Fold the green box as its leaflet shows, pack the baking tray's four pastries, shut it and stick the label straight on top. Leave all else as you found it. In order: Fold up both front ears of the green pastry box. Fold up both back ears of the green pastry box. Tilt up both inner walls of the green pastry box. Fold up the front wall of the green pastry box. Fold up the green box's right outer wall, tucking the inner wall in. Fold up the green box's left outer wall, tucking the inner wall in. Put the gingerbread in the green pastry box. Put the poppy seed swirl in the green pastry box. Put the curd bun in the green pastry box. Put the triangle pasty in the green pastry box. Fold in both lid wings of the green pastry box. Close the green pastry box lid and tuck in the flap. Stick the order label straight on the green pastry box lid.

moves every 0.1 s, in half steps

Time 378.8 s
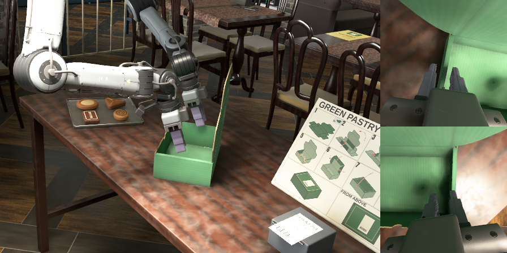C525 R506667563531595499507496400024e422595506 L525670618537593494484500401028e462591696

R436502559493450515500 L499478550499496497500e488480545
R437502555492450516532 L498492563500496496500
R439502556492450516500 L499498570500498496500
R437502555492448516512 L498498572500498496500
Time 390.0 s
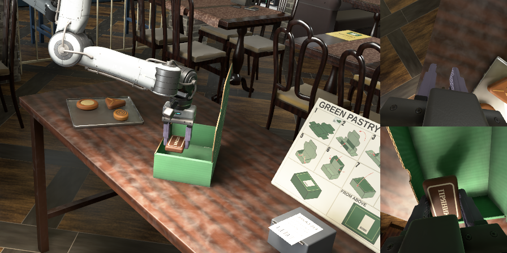C525 R504674575500600500598500482056e424600571 L410666731532589531570500429028e313574720

R499570502
R500568500
R500556500
R500538500
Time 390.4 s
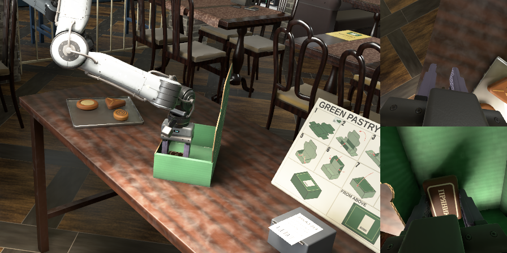C525 R504688575500600500598500482056e428597557 L410666731532589531570500429028e313574720

R500526500
R500520500
R500514500500500500506
hold
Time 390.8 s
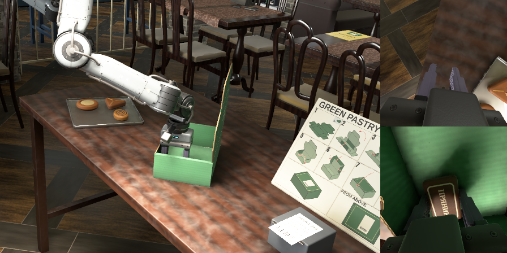C525 R504692575500600500598500482056e429597556 L410666731532589531570500429028e313574720

hold
hold
R500500500
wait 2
Re504496491
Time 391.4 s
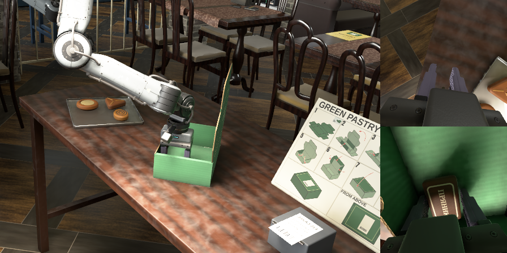C525 R504692575500600500598500482062e429597556 L410666731532589531570500429028e313574720

Re518490471
R502500501e530484454
Re537480449
Re540478450
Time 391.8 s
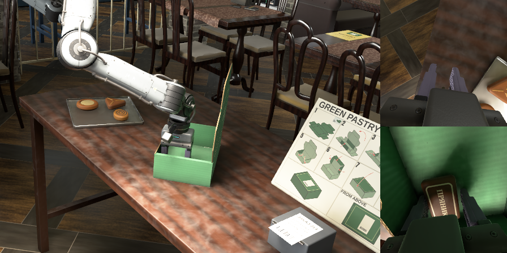C525 R504692575500600500598500482062e434595549 L410666731532589531570500429028e313574720

Re555468437
Re551468446
Re549470456
Re566460447
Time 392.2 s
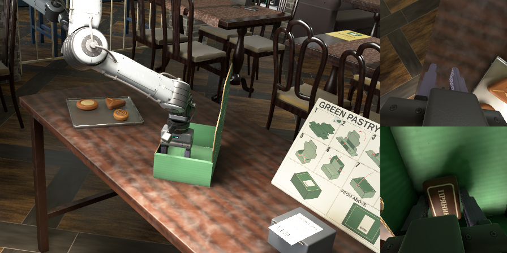C525 R504692576500600500598500482062e441591541 L410666731532589531570500429028e313574720

Re593444432
R505496489500500500500e570454457
Re558464474
Re560464479
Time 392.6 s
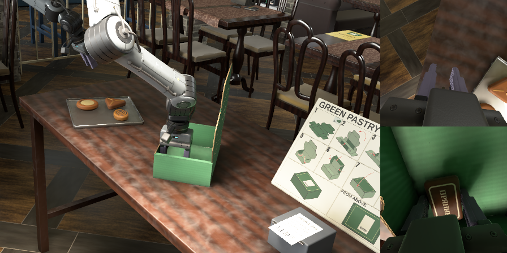C525 R504692575500600500598500482062e458580530 L410666731532589531570500429028e313574720

Re559464485
Re559464492
R499500502e557466495
R500488500e545468494
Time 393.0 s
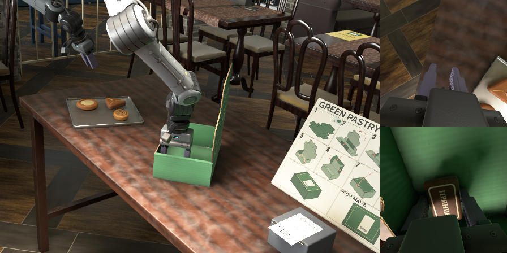C525 R504691575500600500598500482062e471572528 L410666731532589531570500429028e313574720

R501468498e526468486
R498444499
R498424499
R496416509e533438476
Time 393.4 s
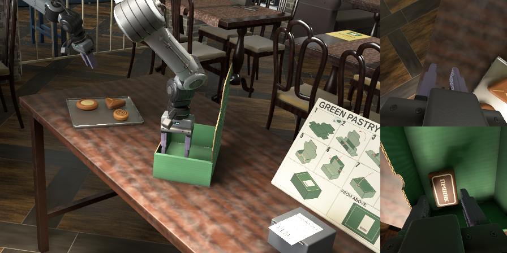C525 R504677575500600500598500482062e476563523 L410666731532589531570500429028e313574720

R486418526500496500500
R470432550500492500500
R454456571499490502500
R446474585499488502500
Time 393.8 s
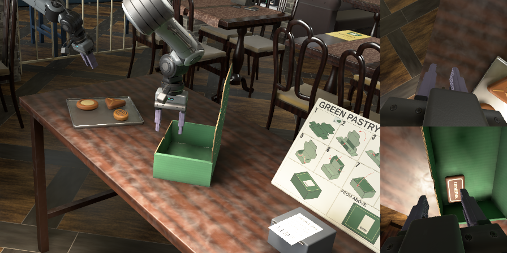C525 R496664588500600500599500488062e481558522 L410666731532589531570500429028e313574720

R444484589500488500500
R444490589500486500506
R444496589500486500500
R445498591500486500504
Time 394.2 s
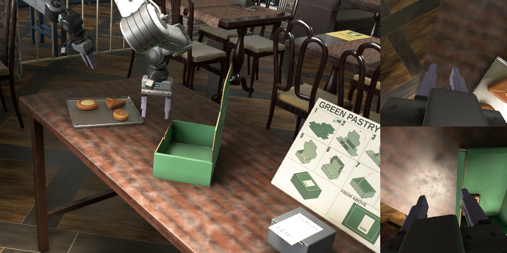C525 R484662607501600500600499499068e478572533 L410666731532589531570500429028e313574720

R444500589501486503500e508554578
R444500589501486503500e531536587
R447500588500486500500e535528595
R444500589500486500500e531524605
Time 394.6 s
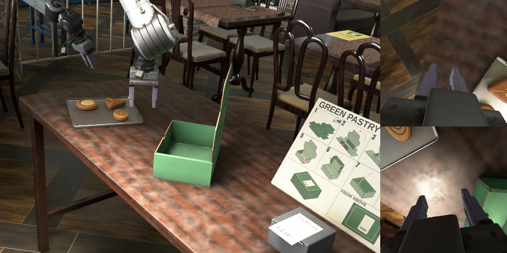C525 R471662628500600500600500510066e483582552 L410666731532589531570500429028e313574720

R442502588500486500500e529518610
R445508587500486500500e523512612
R446518585499486502503e517506611
R445530582499488502500e509500610
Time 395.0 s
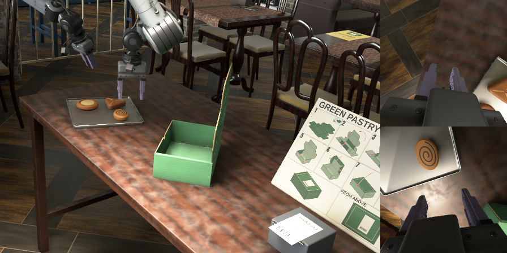C525 R459665647500600500598500521066e488585577 L410666731532589531570500429028e313574720

R448540580500488500500e494502599
R456542568500490500500e478508576
R465534552500492500500
R479522532
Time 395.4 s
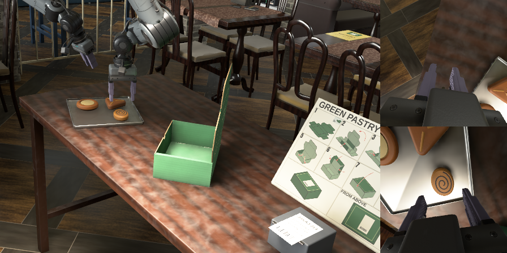C525 R450674661500600499596500527069e484586596 L410666731532589531570500429028e313574720

R492510514
hold
hold
hold
hold
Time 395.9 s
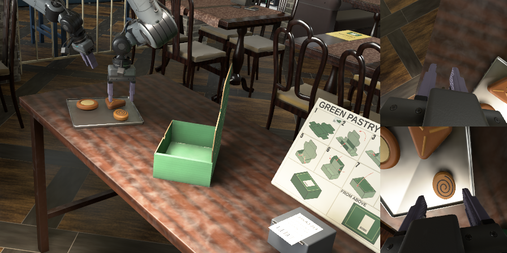C525 R450674662500600500596500527069e483587597 L410666731532589531570500429028e313574720

hold
R501500498
hold
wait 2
R500516500500496500500
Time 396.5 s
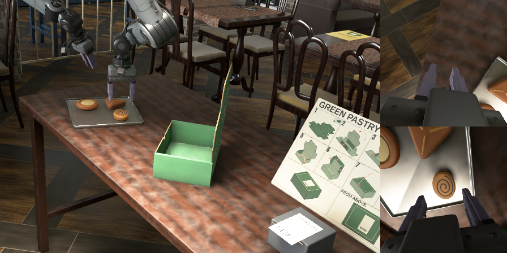C525 R450674662500600500596500527069e483587597 L410666731532589531570500429028e313574720

R500532500500492500500
R498544499500492500500
R498550499502494501500
R500546500502496501500
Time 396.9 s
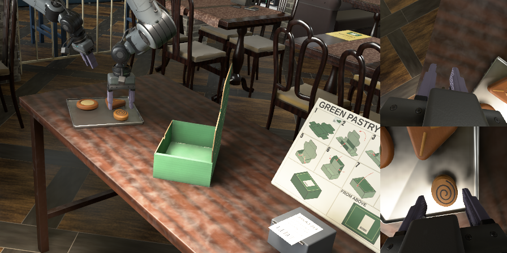C525 R450684662500600500595500532069e482587598 L410666731532589531570500429028e313574720

R500540500500498500488
R500530500
R500520500
R500510500
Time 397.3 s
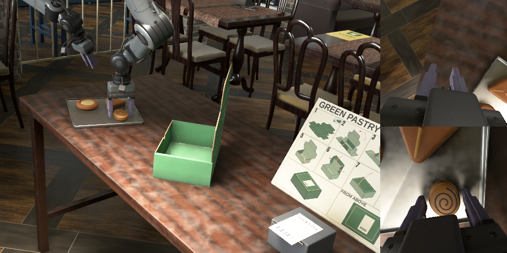C525 R450691662500600500594500533065e480588599 L410666731532589531570500429028e313574720

R500504500
hold
R500500500500500500497
hold
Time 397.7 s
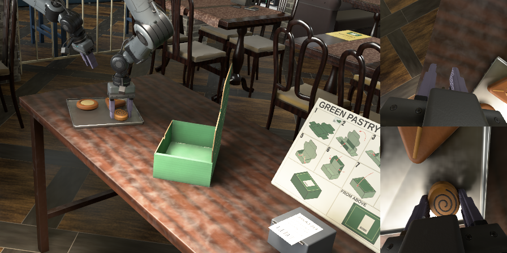C525 R450691662500600500594500533055e480588599 L410666731532589531570500429028e313574720

R500500500500500500497
hold
R500500500500500500495
hold
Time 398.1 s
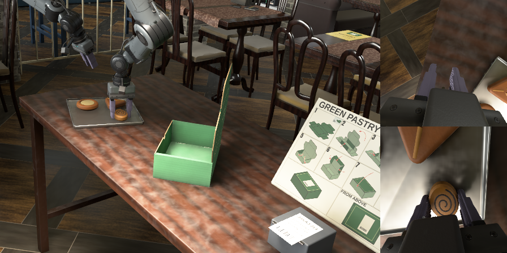C525 R450691662500600500594500533051e480588599 L410666731532589531570500429028e313574720

hold
hold
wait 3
R500478500
R503456499
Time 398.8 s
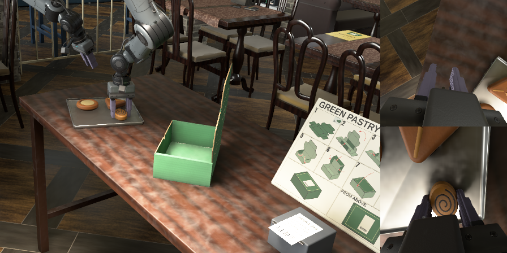C525 R450689662500600500594500533049e481588598 L410666731532589531570500429028e313574720

R512440488500502500500
R524432476500506500500
R538432460500510500500
R549438450498512499500
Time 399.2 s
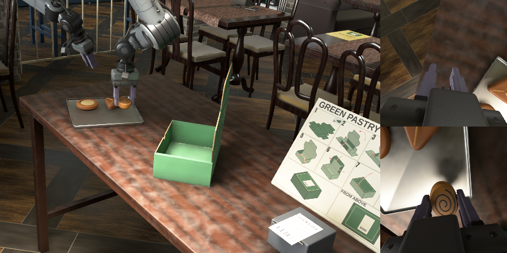C525 R455675657500600501596500529049e486586590 L410666731532589531570500429028e313574720

R560450442498514499500
R566464438500516500500
R569480431499516502500e540462426
R570492429499518502500
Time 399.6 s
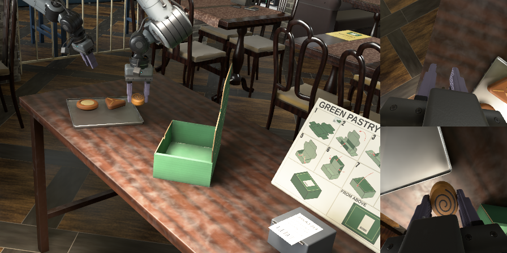C525 R469666643500600500598500518049e495579575 L410666731532589531570500429028e313574720

R569498431500520500500
R569500431500518500500
R569500431500518500500
R572500430500518500500
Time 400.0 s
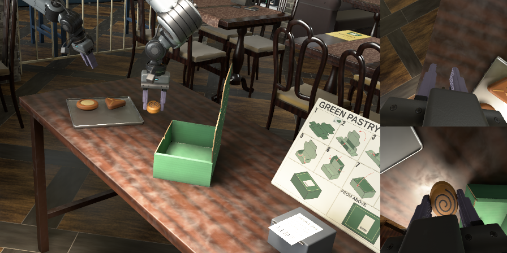C525 R484666627500600500600500503049e499570558 L410666731532589531570500429028e313574720

R570500429500518500500
R569498431500518500500
R569500431500518500500
R568500434500516500500
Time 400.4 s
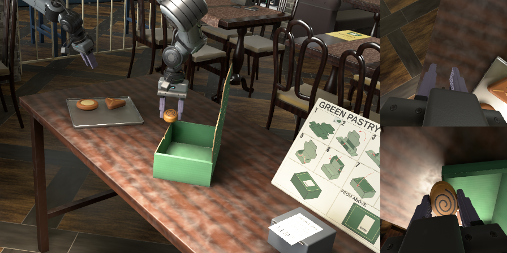C525 R500666611500600500599500489049e501559546 L410666731532589531570500429028e313574720

R554500445500512500500
R539500463500510500500
R520500481
hold
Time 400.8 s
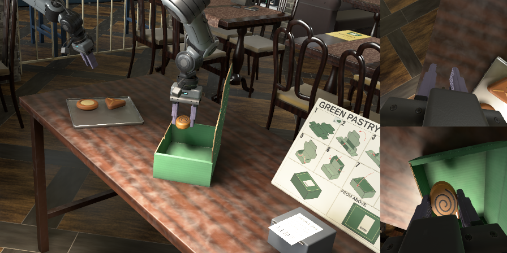C525 R509666602499600500598501482049e502554541 L410666731532589531570500429028e313574720

R500500500
hold
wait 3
R499500502
hold
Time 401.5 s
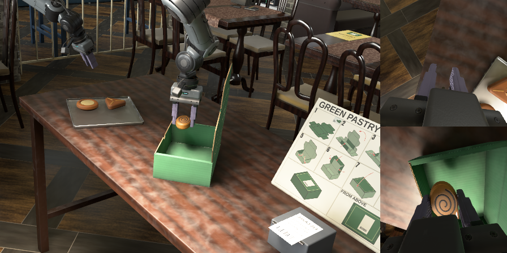C525 R509666602500600500598500482049e502554541 L410666731532589531570500429028e313574720

hold
hold
R500518500
R499540502
R497558501
